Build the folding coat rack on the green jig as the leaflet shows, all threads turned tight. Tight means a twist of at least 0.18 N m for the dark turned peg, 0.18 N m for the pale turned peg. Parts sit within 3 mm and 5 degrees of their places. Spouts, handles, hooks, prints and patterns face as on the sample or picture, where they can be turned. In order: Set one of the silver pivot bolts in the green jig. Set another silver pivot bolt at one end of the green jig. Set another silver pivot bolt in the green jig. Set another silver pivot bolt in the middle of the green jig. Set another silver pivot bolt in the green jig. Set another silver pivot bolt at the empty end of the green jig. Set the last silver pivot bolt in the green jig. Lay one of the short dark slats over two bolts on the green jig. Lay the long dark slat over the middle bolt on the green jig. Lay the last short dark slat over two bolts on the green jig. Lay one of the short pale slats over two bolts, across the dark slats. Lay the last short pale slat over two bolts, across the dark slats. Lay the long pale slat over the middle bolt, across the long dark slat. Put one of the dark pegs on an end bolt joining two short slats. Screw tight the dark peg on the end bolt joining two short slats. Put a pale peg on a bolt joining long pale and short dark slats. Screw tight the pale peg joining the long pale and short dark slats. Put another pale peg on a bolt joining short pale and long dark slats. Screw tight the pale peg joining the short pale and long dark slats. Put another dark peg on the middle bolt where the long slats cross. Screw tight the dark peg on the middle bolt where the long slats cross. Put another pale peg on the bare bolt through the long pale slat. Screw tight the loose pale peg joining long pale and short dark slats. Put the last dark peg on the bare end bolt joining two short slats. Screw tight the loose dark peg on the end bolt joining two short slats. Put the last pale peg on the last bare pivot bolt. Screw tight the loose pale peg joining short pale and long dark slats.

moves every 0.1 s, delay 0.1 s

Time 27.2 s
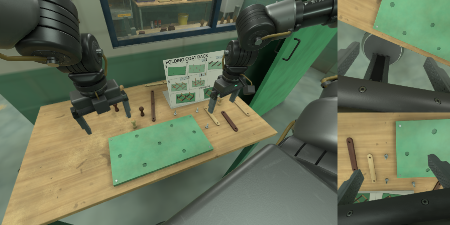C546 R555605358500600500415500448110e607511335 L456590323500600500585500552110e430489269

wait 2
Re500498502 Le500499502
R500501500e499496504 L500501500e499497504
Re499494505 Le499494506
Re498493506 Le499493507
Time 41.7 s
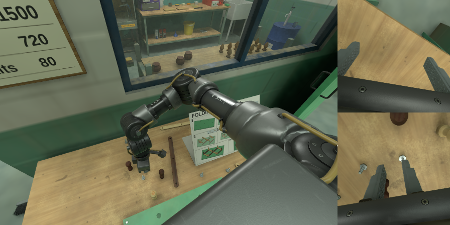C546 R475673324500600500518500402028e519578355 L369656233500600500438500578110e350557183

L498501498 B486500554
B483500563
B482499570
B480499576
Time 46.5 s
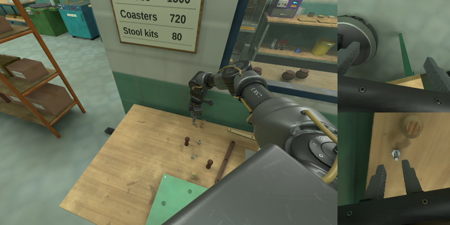C546 R543681408499600500513500401028e565575362 L369656233500600500437500578110e350557183

hold
R503505498500500499500
R505511496
R504517496
R502519498
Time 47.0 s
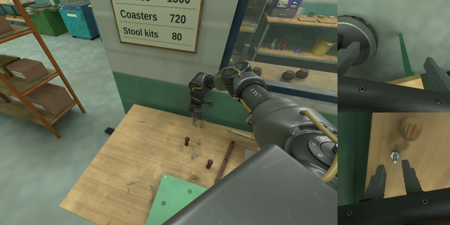C546 R544684407500600500513500401028e564578362 L369656233500600500437500578110e350557184

R501518499
R500513500
R499507500
hold
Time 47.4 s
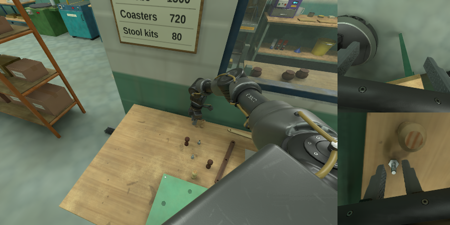C546 R544690407500600500513500401028e561583361 L369656233500600500437500578110e350557183

hold
R501500499500500500472
hold
hold
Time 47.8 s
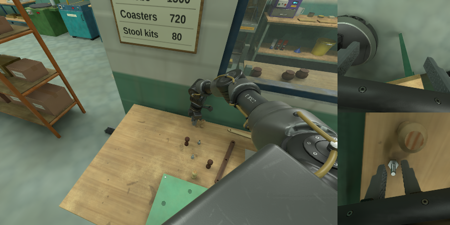C546 R544691407500600500513500401018e562583361 L369656233500600500437500578110e350557184

hold
hold
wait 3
R500492500500499500500
R500482499500498500500
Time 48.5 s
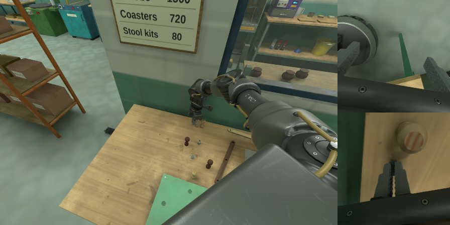C546 R544690407500600500513500401006e562582361 L369656233500600500437500578110e350557183

R498468496500496500500e517470506
R495460489500494500500
R491457477500493500500
R486462466500492500500
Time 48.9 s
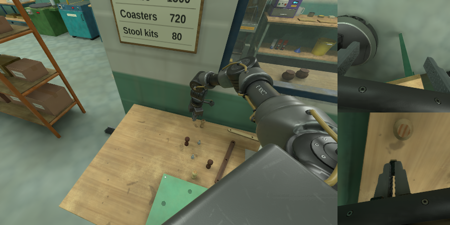C546 R543677404500600501519501402006e569572362 L369656233500600500437500578110e350557183

R482471456499491500500
R480482450499491500500
R478491447499491500500e507492499
R478497446499491500500e498496501
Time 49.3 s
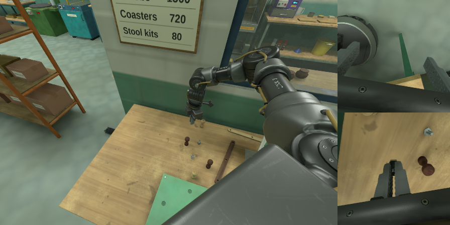C546 R534666383500600501532501405006e579562361 L369656233500600500437500578110e350557184

R477500446499491500500
R477500445500492500500
R478500445500492500500
R478500445499491500500
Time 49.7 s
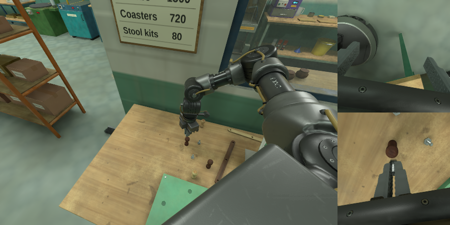C546 R526666363500600501542501409006e577562362 L369656233500600500437500578110e350557183

R478501446499491500500
R478501446499491500500e464508504
R478500446500491500500e458507504
R478500445500491500500e452510502
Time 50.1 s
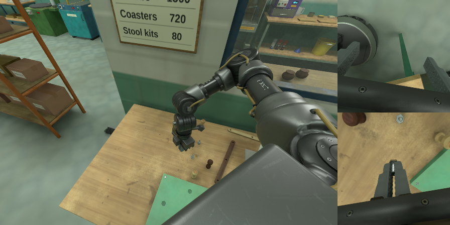C546 R517666341500600500554500416006e566565364 L369656233500600500437500578110e350557183

R478500445499492500500e446512498
R478500446499492500500
R478501446500491500500
R478503446500491500500
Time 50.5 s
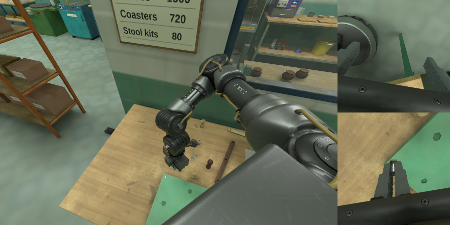C546 R507666316500600500565500424006e537572362 L369656233500600500437500578110e350557183

R478507446499491500500
R479511448499492500500e432515469
R482518455500492500500e439513468
R486523465500493500500e457518470
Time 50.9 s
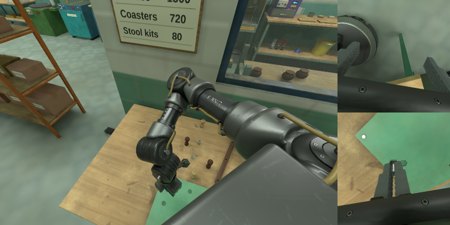C546 R499670298500600500572500431006e516577354 L369656233500600500437500578110e350557184

R492523479500495500500
R497519491500497500500
R500510499
R500503501499499501500
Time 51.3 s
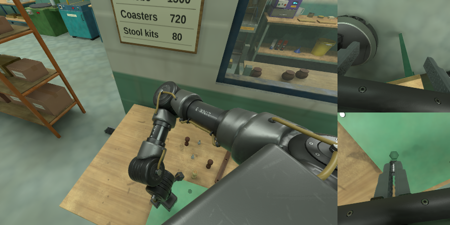C546 R496679290501600500577500436006e505586345 L369656233500600500437500578110e350557184

R500500500
R500500499500500500500
hold
hold
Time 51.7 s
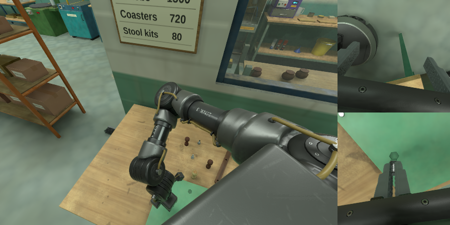C546 R496679290500600500577500436006e505586345 L369656233500600500437500578110e350557184

hold
R502505501
R502511501
R502515501
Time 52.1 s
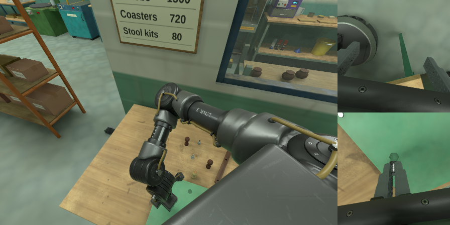C546 R496681290500600500577500436006e506588345 L369656233500600500437500578110e350557184

R501515501
R501513501
R500509500
R500506500
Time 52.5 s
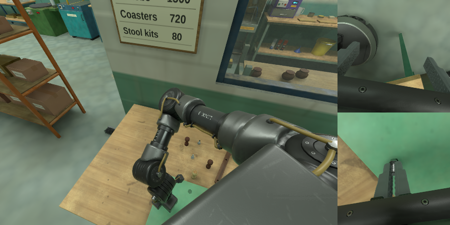C546 R496686290500600500577500436006e509591345 L369656233500600500437500578110e350557184

R500506499
hold
hold
hold
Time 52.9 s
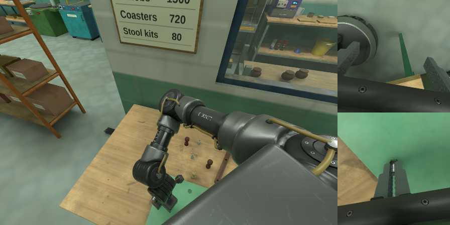C546 R496686291500600501577501436006e509592345 L369656233500600500437500578110e350557184

R501504501
R500503501499499500500
R500503501500495500500
R499503501500491500500
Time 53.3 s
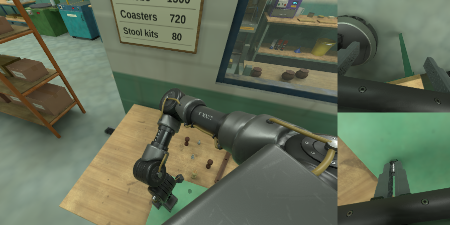C546 R496686291500600500578500437006e509592345 L369656233500600500437500578110e350557184

R499503500500497500500
R499503499500507500500
R500503498500514500500
R501502498499513500500
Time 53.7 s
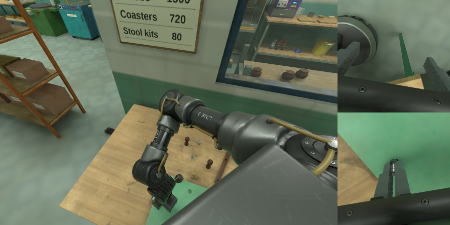C546 R496686291500600501577501437006e509592345 L369656233500600500437500578110e350557184

R502502498499504500500
R502501500500493500500e499498501
R503501501500487500500
R502501502500487500500
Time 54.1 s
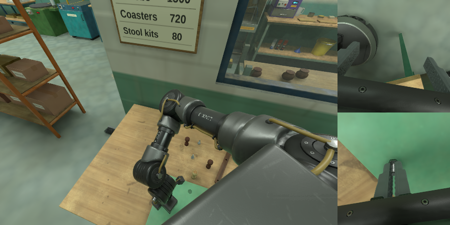C546 R496687290499600500577500436006e509593345 L369656233500600500437500578110e350557183

R501500503500496499500
R501500503500506499500
R501500502501508500500
R501500501501504500500
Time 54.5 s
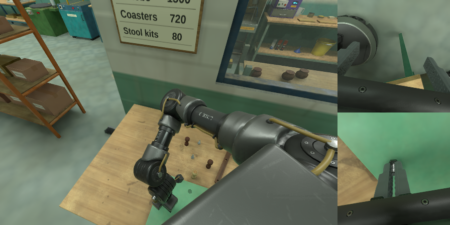C546 R496687290500600499578500437006e510592346 L369656233500600500437500578110e350557184

hold
hold
R501501501
R500503501
hold
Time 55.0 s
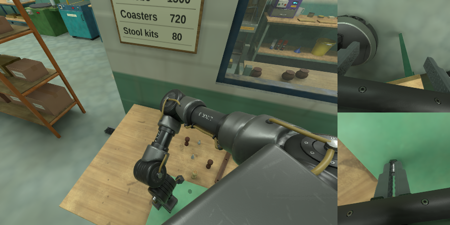C546 R496687290500600500577500436006e510593345 L369656233500600500437500578110e351557184

hold
hold
R500500501500500500514
hold
hold
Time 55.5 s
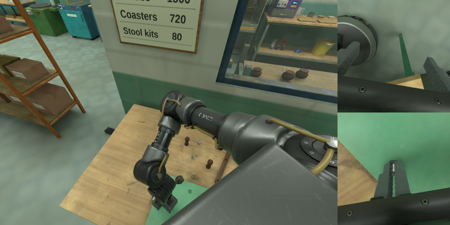C546 R496688290500600500577500436006e510593345 L369656233500600500437500578110e350557184

hold
hold
hold
hold
hold
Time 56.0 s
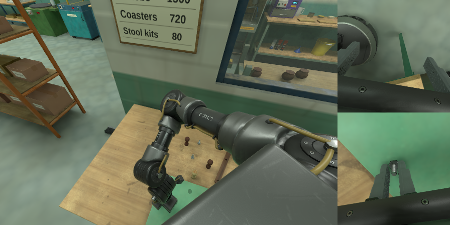C546 R496688290500600500577500436020e510593345 L369656233500600500437500578110e350557184

R501496499500500500508
R501488499
R505483507
R513482520
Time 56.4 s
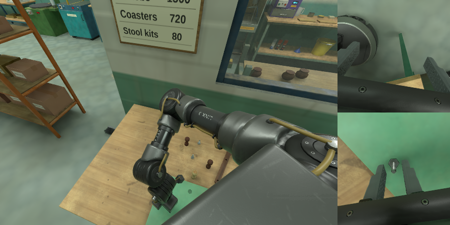C546 R497684291500600500577500436028e510590346 L369656233500600500437500578110e350557184

R522487534500499500500e535479526
R528493543
R532497548500499500500
R532499549e578492523
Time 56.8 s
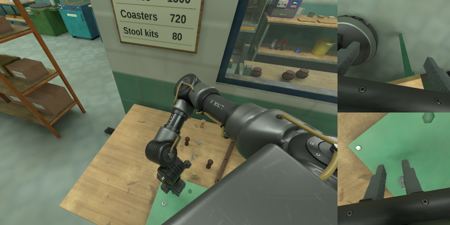C546 R507680307500600500578500437028e529582358 L369656233500600500437500578110e350557183

R532499549500499500500e579491516
R533500548
R532500549501499500500
R531501548
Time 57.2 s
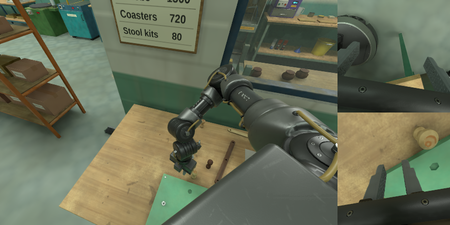C546 R521680327500600500578500438028e560578362 L369656233500600500437500578110e350557184

R529500547500499500500
R528500543500499500500
R522500534
R516501524
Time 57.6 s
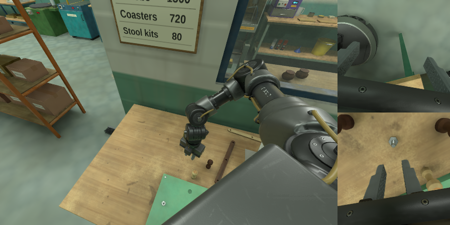C546 R531680343500600500579500439028e575573361 L369656233500600500437500578110e350557183

R509501514500499500500
hold
hold
hold
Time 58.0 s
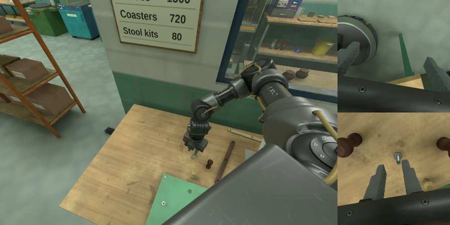C546 R534680348500600499580500439028e581572360 L369656233500600500437500578110e350557183

R502505496e498500501
R504510493501500500500
R503517495
R502521498
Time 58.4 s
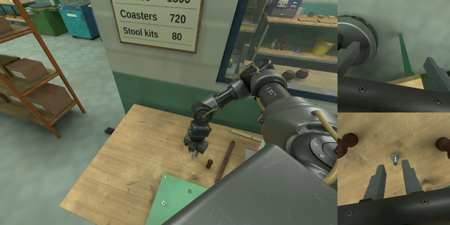C546 R535683346500600500580500439028e580572360 L369656233500600500438500578110e350557184

R500520500
R500514500
R500507500
hold
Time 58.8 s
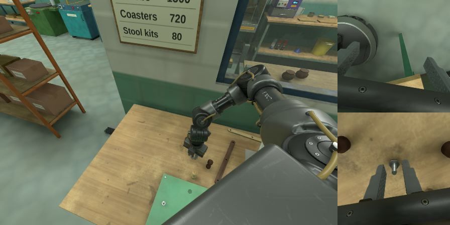C546 R535690346500600500580500439028e579578359 L369656233500600500437500578110e350557183

hold
R500500499500500500472
hold
hold
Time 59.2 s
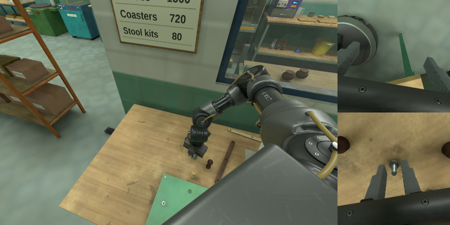C546 R535690346500600501580500439018e579578359 L369656233500600500437500578110e350557184

hold
hold
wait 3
R500493500
R500484500
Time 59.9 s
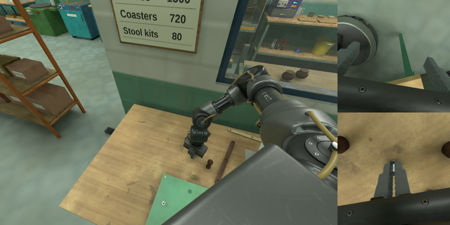C546 R535690346500600500580500439006e579578359 L369656233500600500437500578110e350557184

R500473498
R499464493
R497459484e500476504
R495459475e492477505
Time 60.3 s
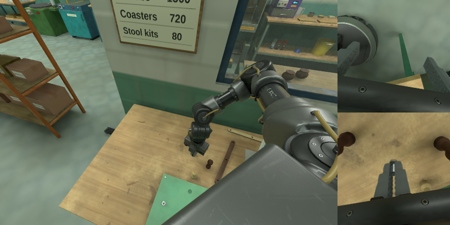C546 R535680345500600501579501439006e581572359 L369656233500600500437500578110e350557183

R493468463
R491479454
R490490449
R490498448
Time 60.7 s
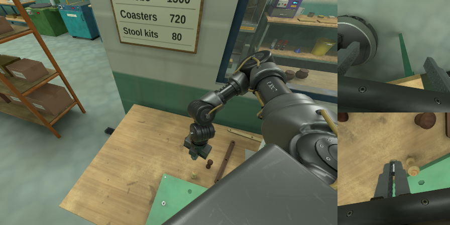C546 R532667331500600501579501439006e575567362 L369656233500600500437500578110e350557184

R490507448
R490513450
R492520459e443534491
R494525470
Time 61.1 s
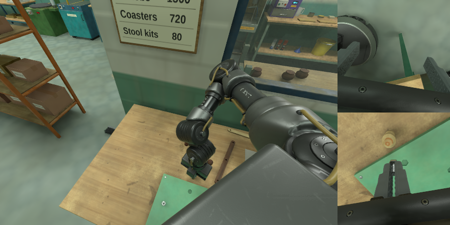C546 R528669310500600501580500439006e551577362 L369656233500600500437500578110e350557184

R498523484
R500517494
R501509499
hold
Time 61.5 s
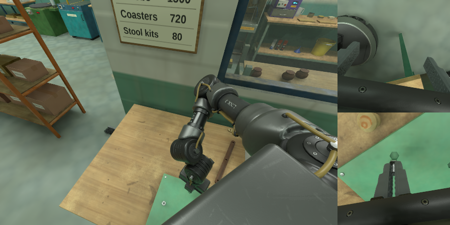C546 R527678302500600501580500439006e542587359 L369656233500600500438500578110e351557184

hold
R499500500
hold
hold
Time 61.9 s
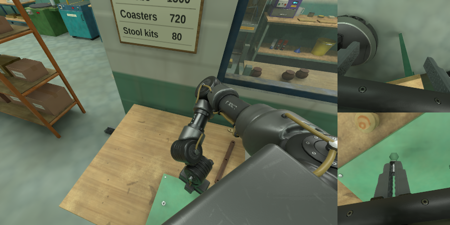C546 R527678302500600501580500439006e543588358 L369656233500600500437500578110e351557184

R501506500499500500500
R500512499e518514497
R500516500e523519494
R501516500
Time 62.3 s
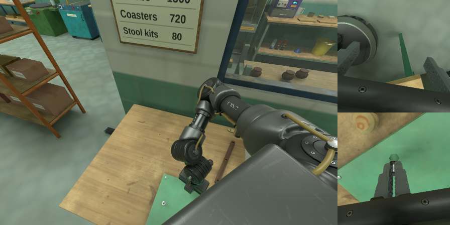C546 R527681302500600500580499439006e546591358 L369656233500600500437500578110e350557184

R501513500
R500508500
R499506500
R499505500
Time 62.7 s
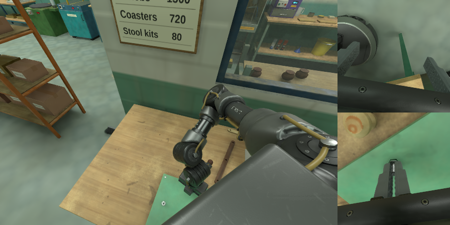C546 R527687302500600500580500440006e551596356 L369656233500600500437500578110e350557184

R500503500
hold
R500501500
hold
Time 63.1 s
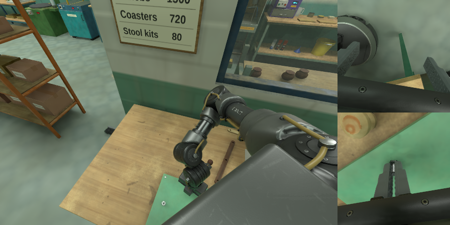C546 R527688302500600500580500439006e552597356 L369657233500600500437500578110e350557184

hold
R500500500
hold
hold
hold
R500500500500500500514
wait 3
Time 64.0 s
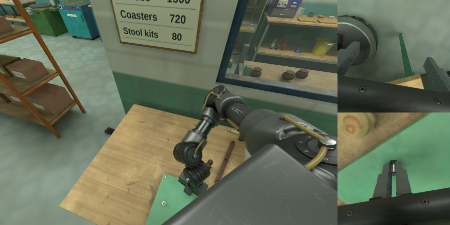C546 R527688302500600500580500439016e552597355 L369656233500600500437500578110e350557184

hold
hold
R500497500500500500508
R500491500
R501482503
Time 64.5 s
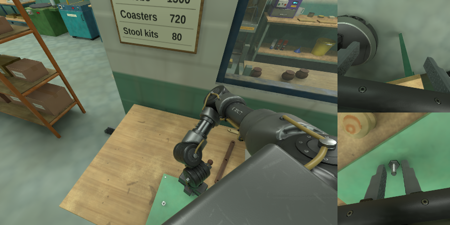C546 R527687302500600500580500439028e551596356 L369656233500600500437500578110e350557184

R503473510
R507469521
R511475536
R515483548
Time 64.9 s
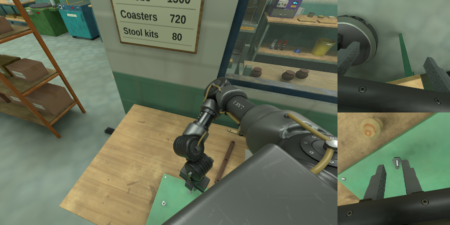C546 R528678306500600500580500439028e553588359 L369657233500600500437500578110e351557184

R517491553
R517496554
R516498554e547477493
R515499554e537479493
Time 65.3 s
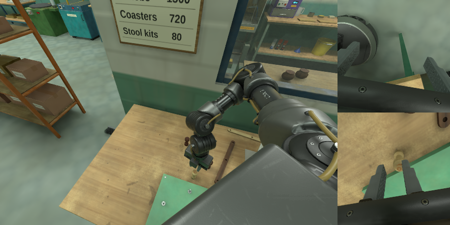C546 R535673329500600499579499439028e581573359 L369656233500600500437500578110e350557183

R516500554
R516502554
R517505554
R516508552
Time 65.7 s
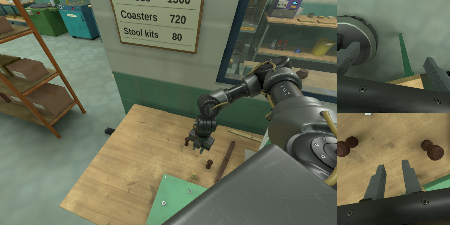C546 R542673352500600499580499439028e592568356 L369657233500600500437500578110e350557184

R514511546
R510514535
R506515521
R503512509
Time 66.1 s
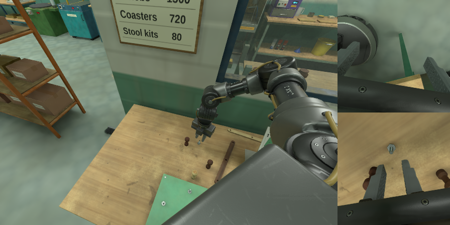C546 R547678369500600499580500439028e592570356 L369657233500600500437500578110e350557183

R501506503
hold
hold
R500500499
